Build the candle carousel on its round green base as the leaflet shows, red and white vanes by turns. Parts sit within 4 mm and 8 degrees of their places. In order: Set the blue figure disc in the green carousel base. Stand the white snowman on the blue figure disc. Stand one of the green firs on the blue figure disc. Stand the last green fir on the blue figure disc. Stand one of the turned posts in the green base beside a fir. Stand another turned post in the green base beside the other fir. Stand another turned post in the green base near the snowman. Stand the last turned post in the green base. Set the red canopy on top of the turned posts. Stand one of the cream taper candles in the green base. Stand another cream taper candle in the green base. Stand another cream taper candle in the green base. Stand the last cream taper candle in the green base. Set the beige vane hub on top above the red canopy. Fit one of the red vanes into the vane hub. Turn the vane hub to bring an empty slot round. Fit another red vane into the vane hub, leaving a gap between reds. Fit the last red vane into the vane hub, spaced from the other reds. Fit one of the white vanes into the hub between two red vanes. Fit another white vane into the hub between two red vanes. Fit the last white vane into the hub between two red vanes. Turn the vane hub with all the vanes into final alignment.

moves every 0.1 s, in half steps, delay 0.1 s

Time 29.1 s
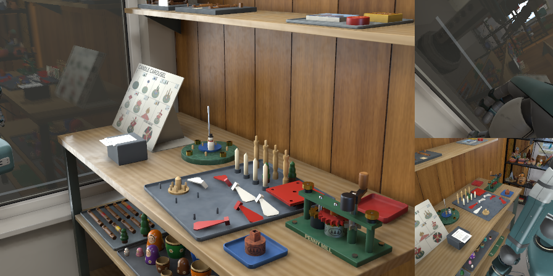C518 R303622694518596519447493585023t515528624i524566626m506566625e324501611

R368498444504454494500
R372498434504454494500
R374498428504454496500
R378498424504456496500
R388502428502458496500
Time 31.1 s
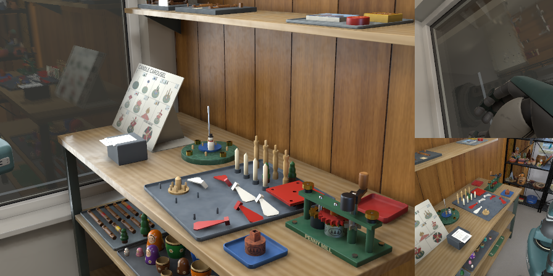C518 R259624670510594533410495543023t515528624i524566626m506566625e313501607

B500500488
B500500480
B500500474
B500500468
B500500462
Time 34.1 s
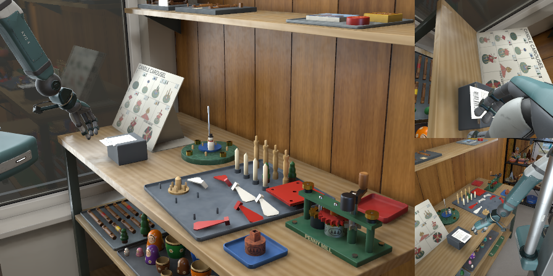C518 R403624651534594494529495596023t515528624i524566626m506566625e349501588

B500500441
R498500500 B500500446
B500500452
B500500457
B500500463
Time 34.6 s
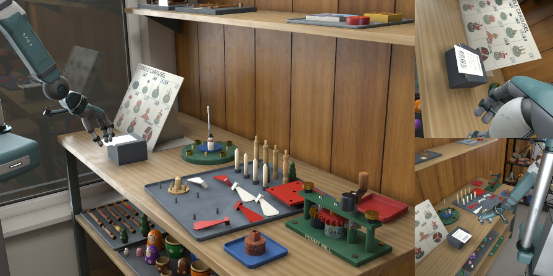C518 R416624633532594488547495588023t515528624i524566626m506566625e351501582

B500500469
B500500476
B500500482
R500500502 B500500489
hold
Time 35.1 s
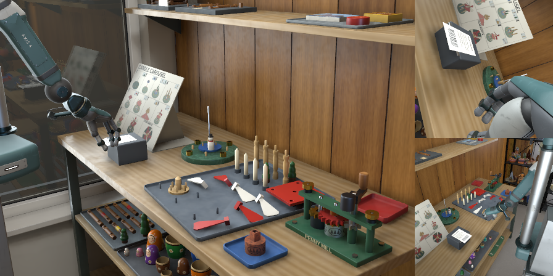C518 R421624624531594485556495583023t515528624i524566626m506566625e351501580

hold
hold
B502500500
B507500500
B514500500
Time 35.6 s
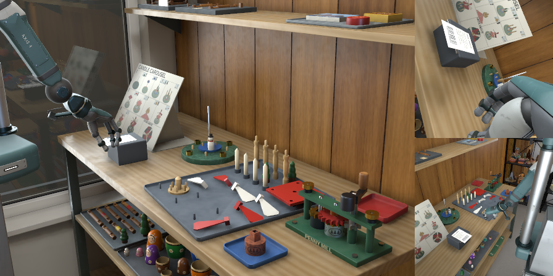C518 R421624624531594485556495583023t515528624i524566626m506566625e352501579

B522500501
B529500501
B537500501
B543500501
B550500502
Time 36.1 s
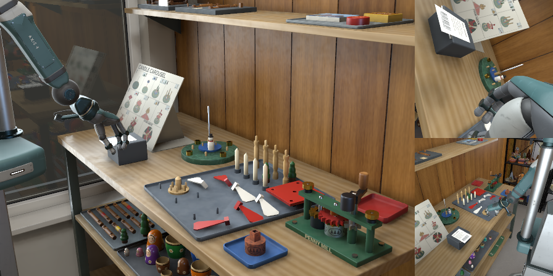C518 R431624613531594485556495583023t515528624i524566626m506566625e363501567

B555500502
B561500502
B565500502
B568500502
B571500503
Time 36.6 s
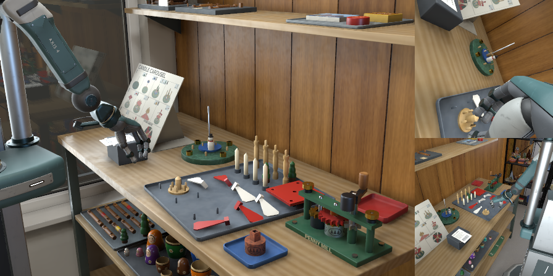C518 R451624591531594485555495583023t515528624i524566626m506566625e384501544

B573500503
B575500503
B575500502
B575500502
B574500502
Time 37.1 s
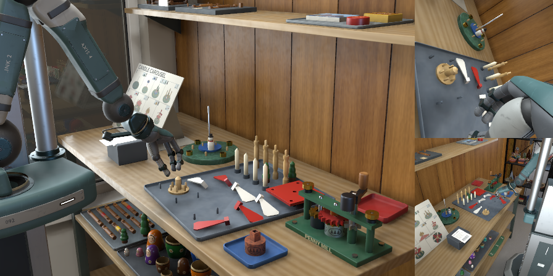C518 R477624564531594485554495584023t515528624i524566626m506566625e411501516

B572500503
B570500503
B566500502
B562500502
B557500502
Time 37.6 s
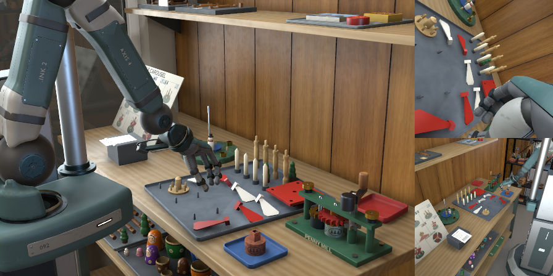C518 R502624538531594486554495584023t515528624i524566626m506566625e435501490

B551500502
B545500501
B538500501
B531500501
B524500501
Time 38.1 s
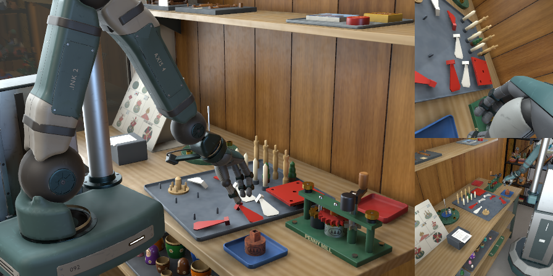C518 R519624521531594486553495584023t515528624i524566626m506566625e451501474

B517500501
B509500500
hold
hold
hold
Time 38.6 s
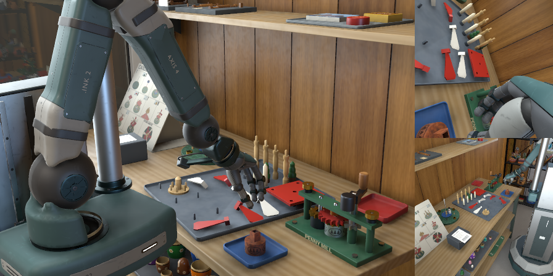C518 R523624517531594486553495585023t515528624i524566626m506566625e454501471

hold
R500488506500498500500
R504478520500496500500
R510482553500490500500
R515494585500486500500
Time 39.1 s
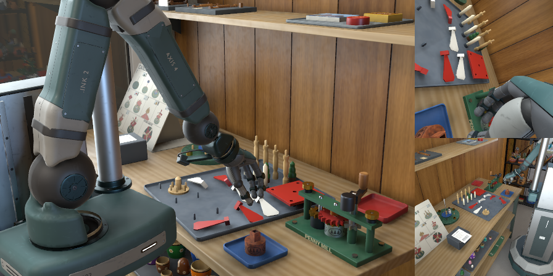C518 R523621520532594486552495586023t515528624i524566626m506566625e453501471

R521506609500482500500
R520510619500482500500
R518510623502482500500
R518510625502484500500
R518512625502486500500
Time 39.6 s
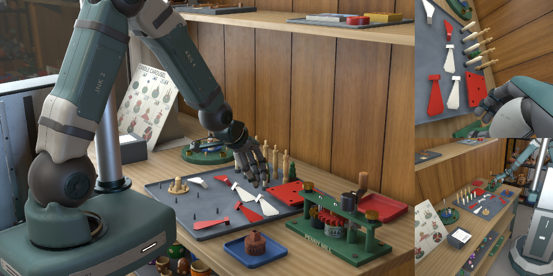C518 R529623548533594491538495592023t515528624i524566626m506566625e463508486

R518512625502486500500
R518512625502486500500
R520512625502488498500
R520512625502488500500
R520512625502490500500
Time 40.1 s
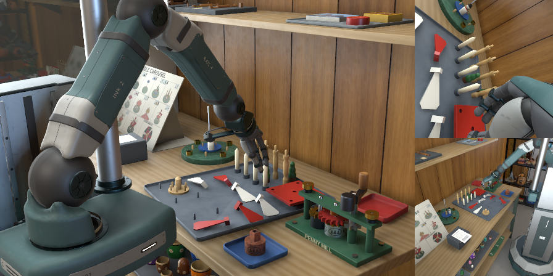C518 R535626580534594495527495596023t515528624i524566626m506566625e471522503

R518512625502490500500
R520512621502490498500
R519514613502492498500
R516520597502494500500
R509526561
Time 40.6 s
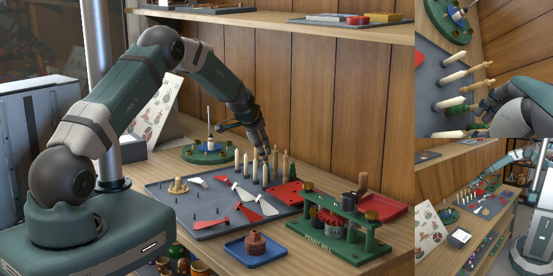C518 R540630611534594497519496598023t515528624i524566626m506566625e476543519

R502528528
R499516508
hold
hold
R500500500
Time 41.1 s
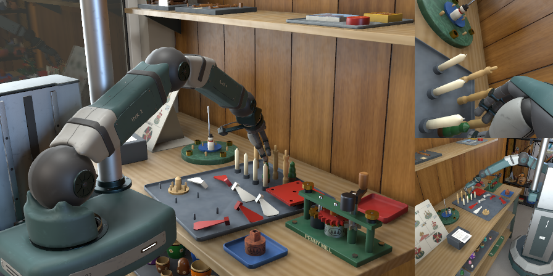C518 R541634617534594498518495598023t515528624i524566626m506566625e477548521

R500502500
R502516500
R504530500
R504538500
R502534500
R500522498
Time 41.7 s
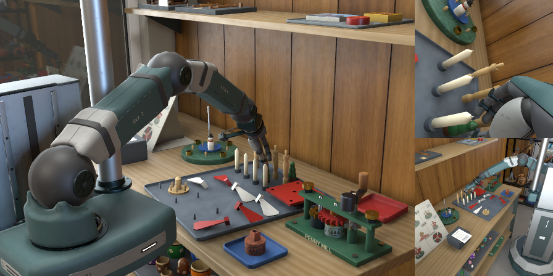C518 R541640617534594498519495598023t515528624i524566626m506566625e478552523

hold
hold
R500500500t500504500i500494500m500496500
hold
Rt500504500i500494500m500496500
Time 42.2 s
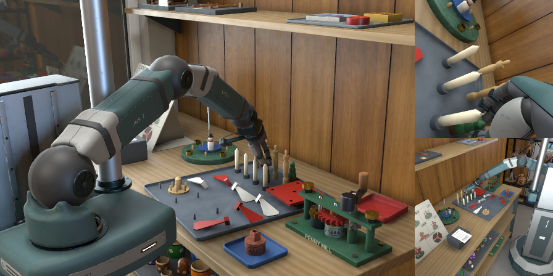C518 R542642617534594498519495598017t515531624i524562626m506563625e478553523

Rt500504500i500494500m500496500
Rt500504500i500494500m500496500
Rt500504500i500494499m500496500
Rt500499500i499499499m500496500
Ri499500499m500496500
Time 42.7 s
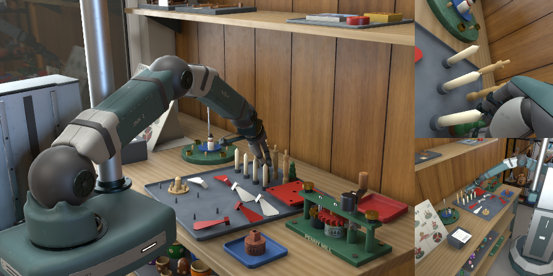C518 R542642617534594498519495598010t515533625i525557626m506558625e478553523

Rm500496500
Rt501506499i500497500m500500499
Rt501511497i499495499m500500499
hold
Ri499495498m500497499
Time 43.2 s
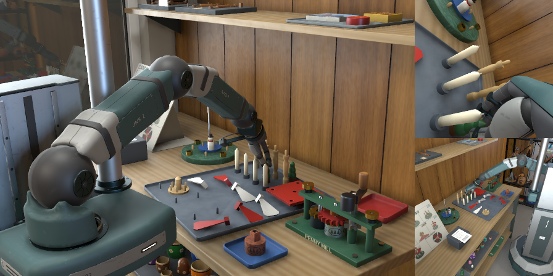C518 R542642617534594498519495598008t515534624i524557626m506557625e478553523

hold
Rt501507498
hold
hold
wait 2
R500498498
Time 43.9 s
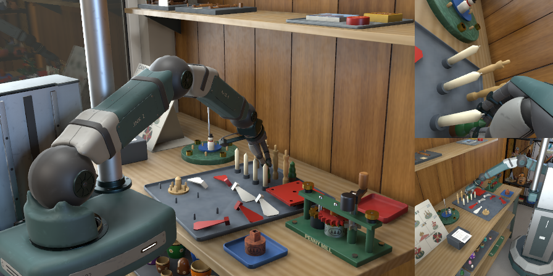C518 R542642617534594498519495598008t515534624i524557626m506557625e478553523

Rt501508498i499494498m500497498
hold
hold
R500482498t502509498i498494498
R498460496
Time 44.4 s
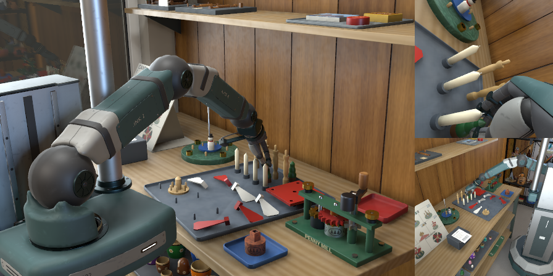C518 R542641616534594498519495598007t514534624i525556626m506556624e478552523

R495426484
R491404469500502500500i498493498m500497499
R486396445500504500500t502510497
R478404424500504502500
R474418406500506502500m500496498
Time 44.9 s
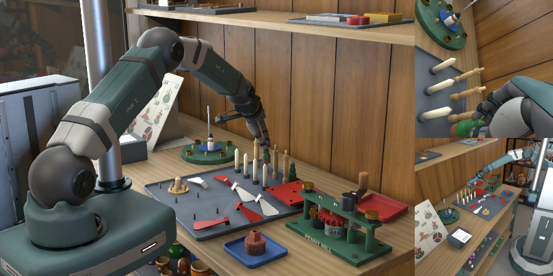C518 R538619606535594498520494598007t514535624i524557626m506557625e472531512

R472430396498508502500i498492497
R471442388498508502500
R471452384498508502500
R470458380498510502500
R470460378498512502500
